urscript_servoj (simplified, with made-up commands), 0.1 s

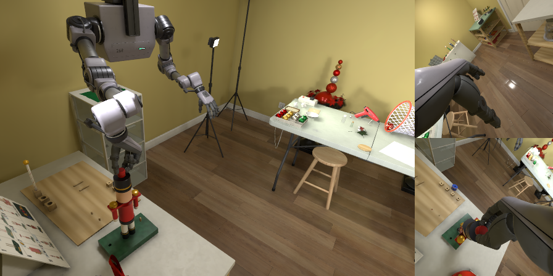R joints 64 10 34 20 -106 -114, 635 -365 358, 12 -32 -94, -31 89 -34, 20, tips 15 29 124, 22 64 125, 5 65 125, -11 40 60, -27 38 55. L joints -38 22 132 0 -52 15, 306 344 240, 10 12 -99, -99 6 -9, 96, tips 15 12 123, 26 -105 124, 5 -106 125, -16 -106 122, -40 -102 103. Torso joints 774. Base. Camera 1290 -635 898, -60 61 -51, 68 73 7
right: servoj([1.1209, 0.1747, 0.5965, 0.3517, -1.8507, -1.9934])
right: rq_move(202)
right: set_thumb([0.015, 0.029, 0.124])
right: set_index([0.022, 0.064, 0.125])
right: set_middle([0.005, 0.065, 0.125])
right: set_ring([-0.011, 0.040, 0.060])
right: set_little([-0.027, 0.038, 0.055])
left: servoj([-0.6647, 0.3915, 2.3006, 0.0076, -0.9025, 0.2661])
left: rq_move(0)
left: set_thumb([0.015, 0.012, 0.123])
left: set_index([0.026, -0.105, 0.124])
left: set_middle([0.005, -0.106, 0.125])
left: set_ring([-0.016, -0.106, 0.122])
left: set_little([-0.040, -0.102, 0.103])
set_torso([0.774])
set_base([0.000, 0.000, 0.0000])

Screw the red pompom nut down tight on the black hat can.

right: servoj([1.0458, 0.1941, 0.7435, 0.4048, -1.8092, -1.5898])
right: rq_move(241)
right: set_thumb([0.018, 0.056, 0.114])
right: set_index([0.021, 0.053, 0.121])
right: set_middle([0.005, 0.051, 0.119])
right: set_ring([-0.011, 0.041, 0.058])
right: set_little([-0.027, 0.038, 0.053])
left: servoj([-0.6657, 0.3928, 2.3014, 0.0074, -0.9026, 0.2676])
set_base([0.000, 0.000, -0.0001])
